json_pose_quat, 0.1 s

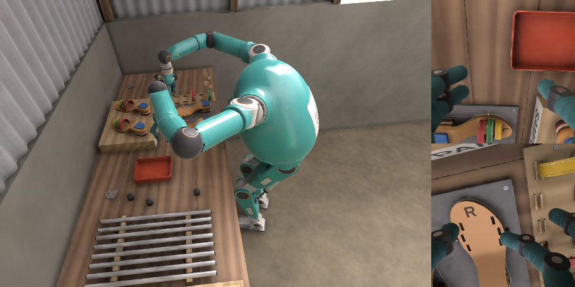R 554 -129 109, 0 0 -100, 19 -98 0, 68, tips 0 -55 145, 12 55 147, -12 4 144. L 385 294 200, -1 0 -100, 95 32 -1, 73, tips 0 46 145, 12 -44 146, -12 -44 147. Base. Camera -45 1010 956, 21 -67 -71, -97 -25 -4
{"right": {"position": [0.554, -0.129, 0.109], "rotation": [0.000, -0.995, -0.096, 0.000], "gripper": 0.068, "thumb": [0.000, -0.055, 0.145], "index": [0.012, 0.055, 0.147], "middle": [-0.012, 0.004, 0.144]}, "left": {"position": [0.385, 0.294, 0.200], "rotation": [0.005, -0.583, -0.812, 0.003], "gripper": 0.073, "thumb": [0.000, 0.046, 0.145], "index": [0.012, -0.044, 0.146], "middle": [-0.012, -0.044, 0.147]}, "base": [0.000, 0.000, 0.000]}

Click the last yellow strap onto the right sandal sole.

{"right": {"position": [0.592, -0.175, 0.105], "rotation": [0.000, -0.995, -0.101, -0.001], "middle": [-0.012, 0.005, 0.145]}, "left": {"thumb": [0.000, 0.046, 0.146]}}
